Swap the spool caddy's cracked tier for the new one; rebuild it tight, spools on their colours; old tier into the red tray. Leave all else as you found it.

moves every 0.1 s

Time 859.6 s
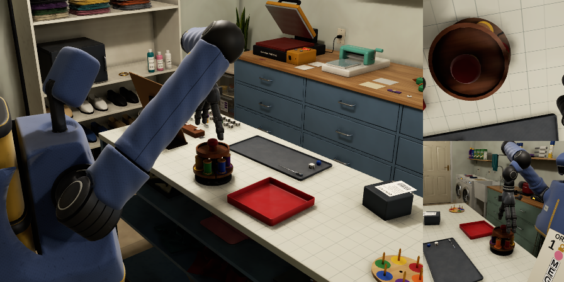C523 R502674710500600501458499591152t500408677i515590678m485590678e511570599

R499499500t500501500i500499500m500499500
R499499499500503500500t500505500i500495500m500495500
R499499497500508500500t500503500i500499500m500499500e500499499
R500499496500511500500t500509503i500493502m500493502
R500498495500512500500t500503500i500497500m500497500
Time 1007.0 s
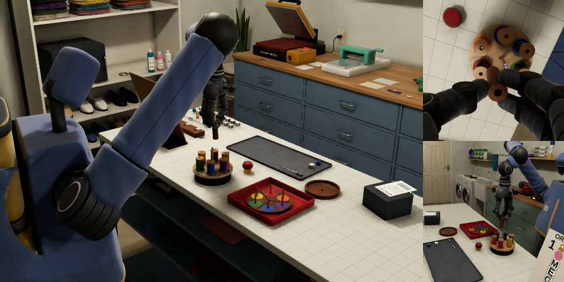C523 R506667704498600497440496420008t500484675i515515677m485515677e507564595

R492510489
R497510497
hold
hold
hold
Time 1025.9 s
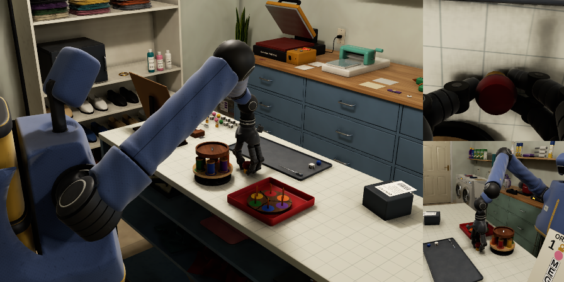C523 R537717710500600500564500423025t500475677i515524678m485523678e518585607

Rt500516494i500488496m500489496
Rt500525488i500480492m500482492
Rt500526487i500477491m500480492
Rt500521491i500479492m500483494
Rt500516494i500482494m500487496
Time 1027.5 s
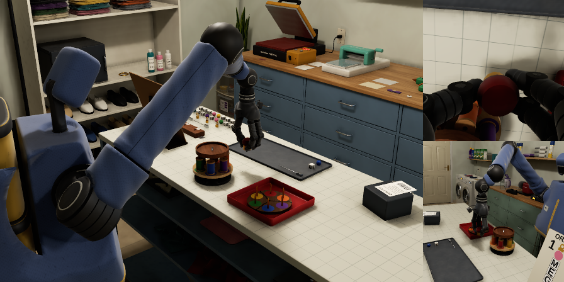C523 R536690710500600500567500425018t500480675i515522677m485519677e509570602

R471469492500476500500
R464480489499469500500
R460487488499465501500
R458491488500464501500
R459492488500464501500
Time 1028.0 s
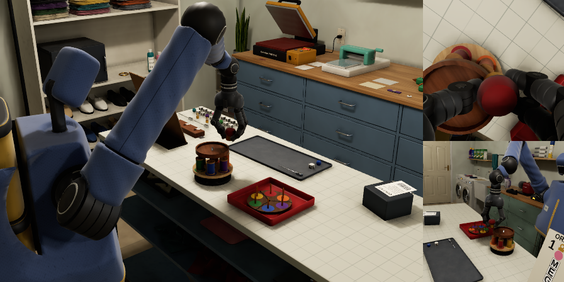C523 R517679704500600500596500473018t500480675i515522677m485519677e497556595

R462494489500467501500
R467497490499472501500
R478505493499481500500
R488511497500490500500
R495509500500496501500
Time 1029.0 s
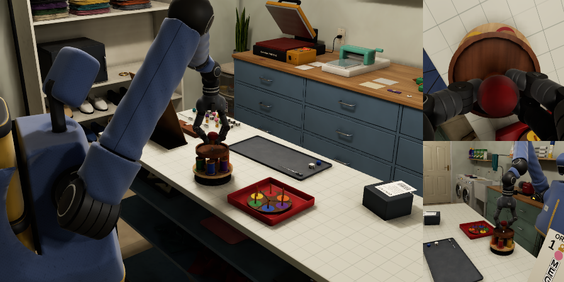C523 R503682699500600500598500518018t500480675i515522677m485519677e490550592

R498507497
R498508498
R499507500
R499507500
R499506500
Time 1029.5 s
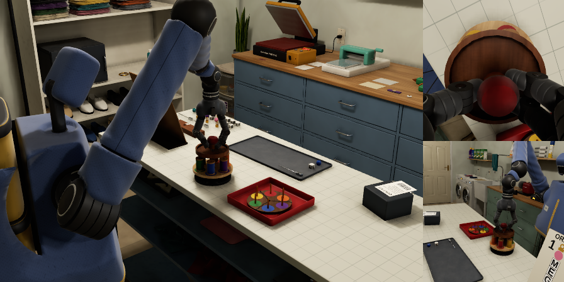C523 R503686699500600500598500518018t500480675i515522677m485519677e492552593

hold
hold
R499501500500523500500
R499501500500545500500e521513500
R499501500500554500500
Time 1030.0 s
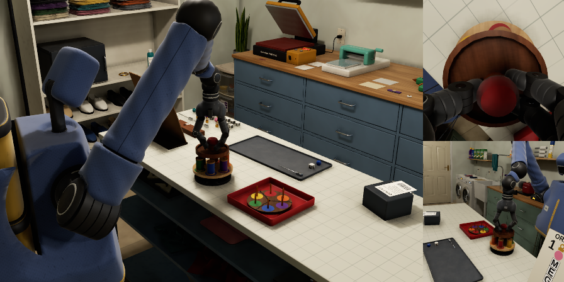C523 R503687699500600500599500486018t500480675i515522677m485519676e496554593

R499501500500555499500
R500501500500554499500
R500501500500553500500
R500501499500553500500
R500501499500553500500e521519501
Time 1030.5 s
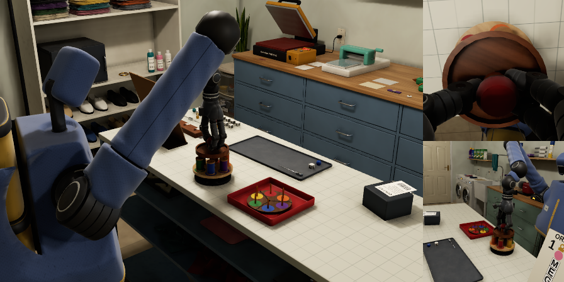C523 R503687700500600500543500410018t500479675i515521677m485518676e509564592

R499501499500553500500
R499501499500552500500
R500501498500552500500
R499501498499553499500e516519502
R499501498499553499500
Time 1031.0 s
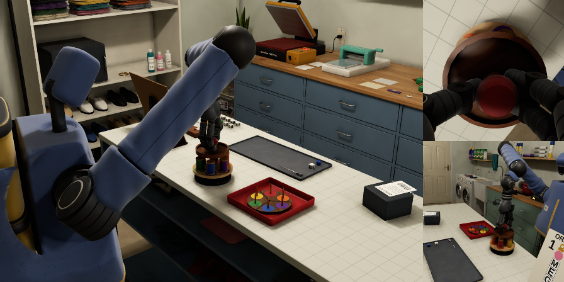C523 R503687700500600500450500414018t500479675i515521677m485518676e518573592

R498501498500552500500
R499501498500551500500e515518502
R498501498499551500500
R498500498499550499500i500479492
R497500499500550499500
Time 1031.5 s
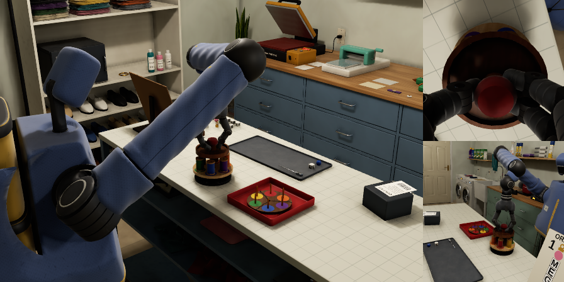C523 R504687699499600500401499490018t500478676i515520676m485518676e525582593

R497499499500550499500e510515502
R497500499500551498500
R496500499499550498500
R496499500499547499500e504509504
R496500500499544499500e496495503
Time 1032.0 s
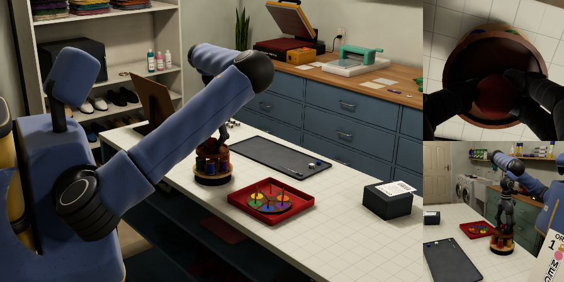C523 R504687699499600501431499572018t500478676i515520676m485518676e531589593

R496500501499543498500e496496504
R496499501499543498500e501505505
R497499501499543499500e498501504
R497500502499545500500e494496504
R497500502499548499500
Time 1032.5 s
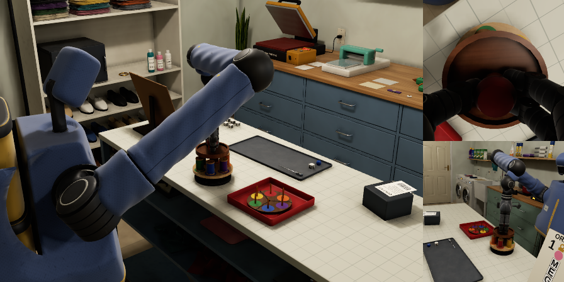C523 R504688699499600501504499600018t500478676i515520676m485518676e530588593

R497500502499543499500t500519493i500487496m500488496
R497500502498525500500t500504498i500497499m500497499
R497500502498509500500t500499500i500501500m500501500
Rt500498500i500502500m500502500
Rt500498500i500504500m500503500
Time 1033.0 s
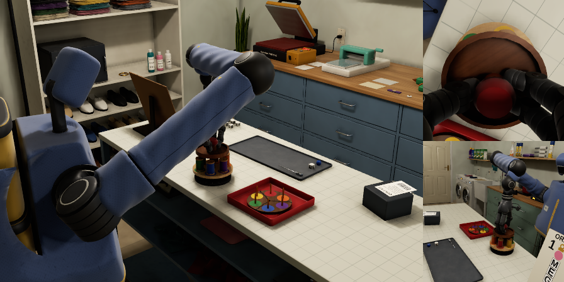C523 R503688699500600500543500590023t500475676i515521677m485520676e531590594

R498499501t500496499i500506500m500505500
R499499501t500490500i500510501m500512501e499498500
Rt500492500i500509501m500512501
Rm500508501
Ri500503501m500503501
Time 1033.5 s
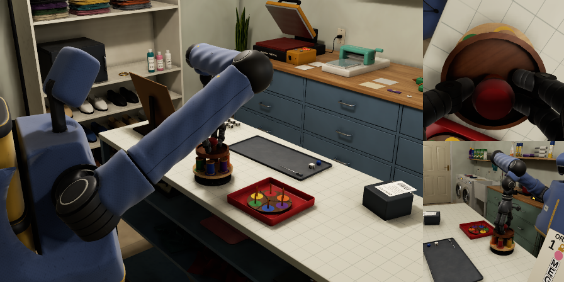C523 R503688699500600500543500590044t500466676i515532677m485532677e530589595

Rt500499501m500501501
R498499500500500500500
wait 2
R499498501500479500500
R500498501500459500500
R499497500500451500500e492486498
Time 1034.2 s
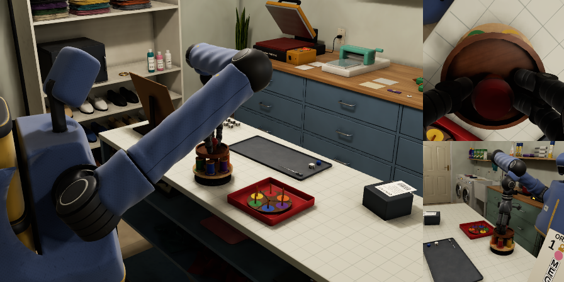C523 R503687699500600500515500599046t500465677i515533678m485533678e529588594

R499497500500451501500
R499497500500450501500e490485498
R500498501500450500500
R499497501500450500500
R499497501500451500500e488485499
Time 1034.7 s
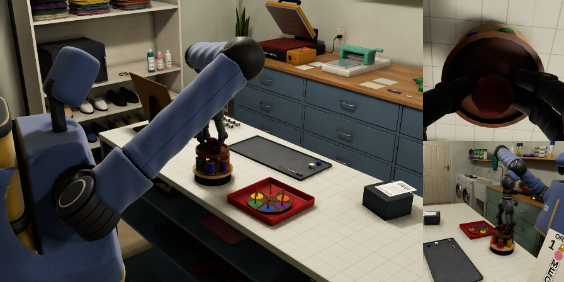C523 R503687699500600500430500571046t500465677i515533678m485533678e523579593

R500498501500451500500
R499497501500450500500e486484499
R499497501500449500500
R498497501500449500500e484483499
R498498500500449501500
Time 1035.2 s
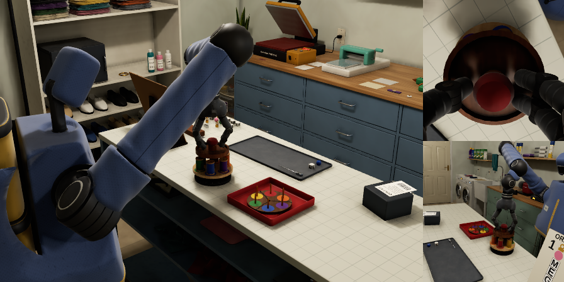C523 R503686699500600500401500485046t500465677i515533678m485533678e515570592

R499497500500448501500
R499497500500448500500e481483500
R499497500500449500500
R498497500500449500500
R499498501500448500500e480484501
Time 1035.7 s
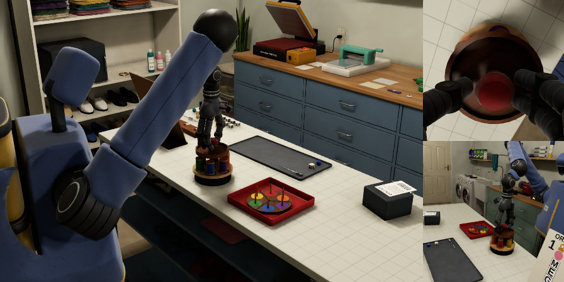C523 R503685699500600499456500410046t500465677i515533678m485533678e505560592

R499498501500448501500
R499497501500447501500e478485501
R499497500501446501500
R499497500501446500500
R499497500500446500500e474486504
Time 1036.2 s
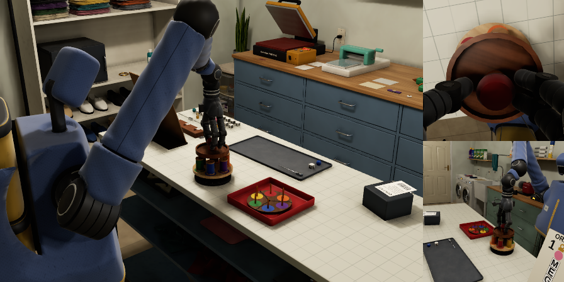C523 R503684700500600500551500414046t500465677i515533678m485533678e492552593

R498497500500446500500
R499497500500447500500
R500497500500446501500
R499498500500444501500e473491508
R499497500500456500500t500506500i500495500m500495500
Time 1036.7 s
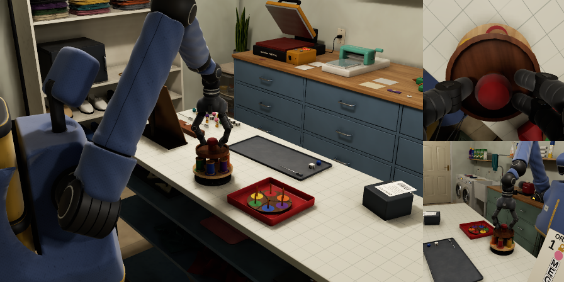C523 R503683699500600500600500499046t500465677i515533678m485533678e477545596

R499498500500479500500e496499502
Rt500506500i500495500m500495500
Rt500501500i500495500m500495500
R499499500500500500500i500495500m500495500
Rt500514496i500492498m500492498
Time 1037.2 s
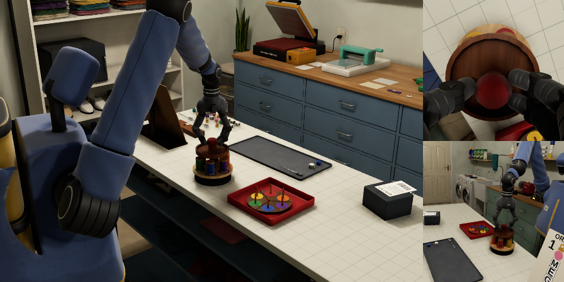C523 R503683699500600500598500518036t500468677i515526678m485527678e475545596

Rt500526490i500485494m500484494
Rt500527489i500484493m500482493
Rt500527490i500483494m500481493
Rt500528489i500482494m500479493
Rt500529488i500481493
R500498500m500478493
hold
R500498500500513500500
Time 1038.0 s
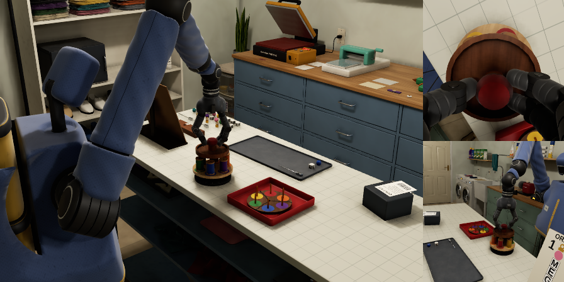C523 R503683699500600500599500516031t500471676i515524677m485527678e475545596

R500498500500535500500
R500498500500551499500
R499498499500555499500
R499498499501554499500
R498498499500554500500
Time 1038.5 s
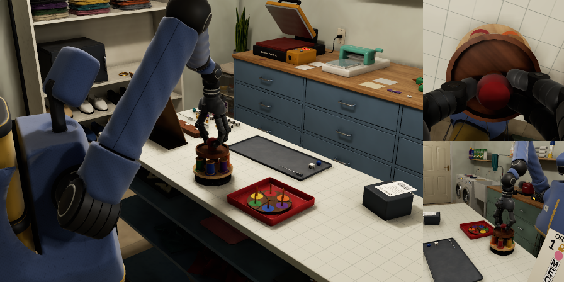C523 R504683699500600500572500430031t500471676i515524677m485527678e488550593

R498498499500554500500
R497498499500554499500t500528489e524515498
R497498499500554499500
R497498500500553500500
R497498500500552500500e522517501
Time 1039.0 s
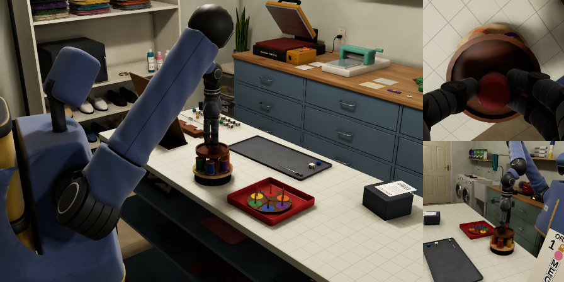C523 R504683699500600500480500402031t500471676i515524677m485527678e503558591

R496498501500552499500
R496498501500552499500
R496498501500552500500e519518502
R497498502500551500500i500482494e517517503
R496498502500551499500
